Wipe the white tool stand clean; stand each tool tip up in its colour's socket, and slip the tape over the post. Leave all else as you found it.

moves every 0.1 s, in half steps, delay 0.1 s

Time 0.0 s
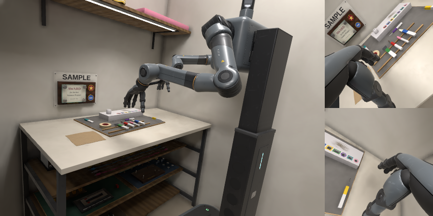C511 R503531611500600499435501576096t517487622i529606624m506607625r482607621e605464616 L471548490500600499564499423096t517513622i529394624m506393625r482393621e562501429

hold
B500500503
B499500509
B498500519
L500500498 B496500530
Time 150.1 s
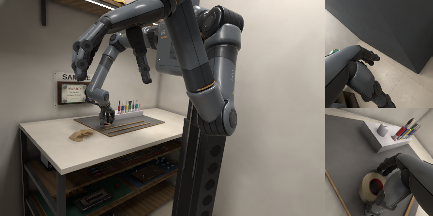C511 R419588533501600500517500598085t517496624i528597625m506597625r487540566e429463544 L482500336500600500589500546096t517513622i529394623m506393625r482393621e542524377

hold
hold
hold
Rt500504500i500495500m500496500
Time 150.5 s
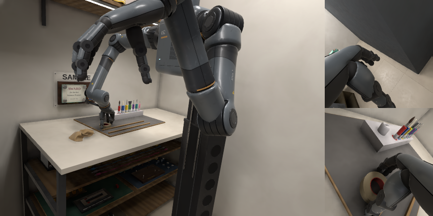C511 R419589533500600500517500599085t517496624i528597625m506597625r487540566e429463543 L482500336500600500589500546096t517513622i529394623m506393625r482393621e542524377

Rt500505500i499494500m500495500
Ri499494500m500495500
Rt500504500i499494500m500495500
Rt500504500i499494500m500495500
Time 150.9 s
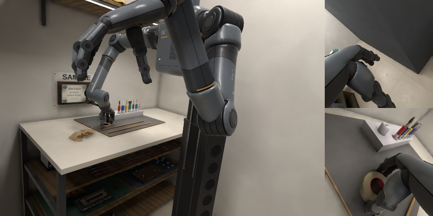C511 R419589533500600500517500599075t517500624i528591625m506593625r487540566e429463543 L482500336500600500589500546096t517513622i529394623m506393625r482393621e542524377

Rt500504500i499494500m500495500
Rt500501500i500499500m500495500
Rt500499500m500495500
Rm500495500
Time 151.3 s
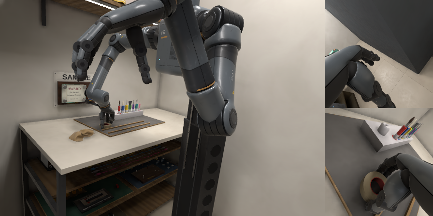C511 R419589533500600500517500599068t517503624i527587625m506587625r487540566e429463543 L482500336500600500589500546096t517513622i529394623m506393625r482393621e542524377

Rt500503500i500498500m500499500
Rt500508500i500496500m500499499r500500499
Rt500513500i500495500m500497499r500500497
Ri500495500m500496499
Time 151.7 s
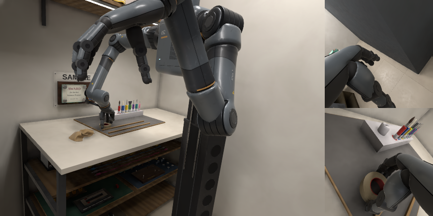C511 R419589533500600500517500599067t517503624i527586625m506585625r487540566e429463543 L482500336500600500589500546096t517513622i529394623m506393625r482393621e542524377

Rt501512500i499493500m500494499r500500497
Rt501511500r500500497
Rr500500497
Rr500500497
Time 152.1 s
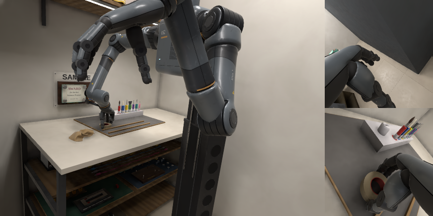C511 R419589533500600500517500599065t517504623i527586625m506585624r487541562e429463543 L482500336500600500589500546096t517513622i529394623m506393625r482393621e542524377

R500496500
R500488500r500501497
R500476502498498500500
R498460508498496500500
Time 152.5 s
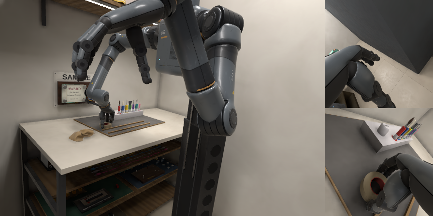C511 R419588533500600500517500599065t517504623i527586625m506585624r487541559e429463544 L482500336500600500589500546096t517513622i529394623m506393625r482393621e542524377

R497448520500490500500m500494500r500501499
R492444540500482498500
R485448565498472498500
R482454583496462498500
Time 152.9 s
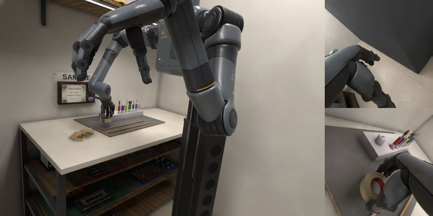C511 R418578538501600499509500600065t517504623i527586625m506585625r487542557e434454550 L482500335500600500589500546096t517513622i529394623m506393625r482393621e542524377

R481460593498456500500
R481462597498456500500
R481464597500454500500
R481464595502454502500
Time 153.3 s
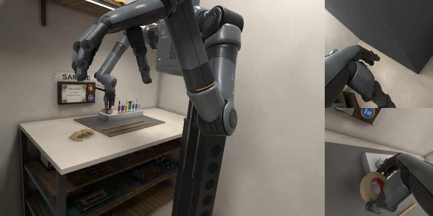C511 R413569557502600497479503598065t517504623i527585625m506585625r486542557e448442561 L482500336500600500589500546096t517513622i529394623m506393625r482393621e542524377

R484468587502458504500
R488482573502464504500
R491500555502472502500
R494518532500484500500
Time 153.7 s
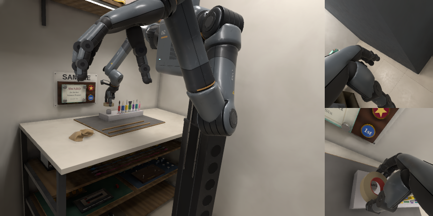C511 R410563576501600499450501586065t517504623i527585625m506585625r486542557e460435566 L482500336500600500589500546096t517513622i529394623m506393625r482393621e542524377

R497528512500494500500
R500524504
R500516500
R500506500500500502500
